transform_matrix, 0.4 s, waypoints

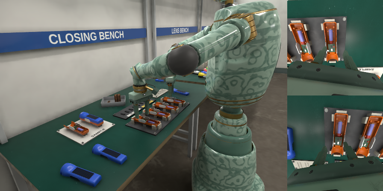R 355 -34 71, 1 -1 -100, 7 100 -1, 53. L 464 278 72, -1 -1 -100, 59 81 -1, 53. Base. Camera 248 1013 452, 25 -90 -35, -97 -25 -5
right matrix: -0.997 0.073 0.005 0.355 0.073 0.997 -0.013 -0.034 -0.006 -0.013 -1.000 0.071; gripper: 0.053
left matrix: -0.809 0.587 -0.007 0.464 0.587 0.809 -0.005 0.278 0.003 -0.009 -1.000 0.072; gripper: 0.053
base: 0.000 0.000 0.000

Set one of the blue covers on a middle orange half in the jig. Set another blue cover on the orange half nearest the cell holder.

right matrix: -0.927 -0.375 0.005 0.382 -0.375 0.927 -0.015 -0.125 0.001 -0.016 -1.000 0.074
left matrix: -0.807 0.591 -0.009 0.477 0.591 0.807 -0.005 0.338 0.004 -0.009 -1.000 0.074
base: 0.000 0.000 -0.001
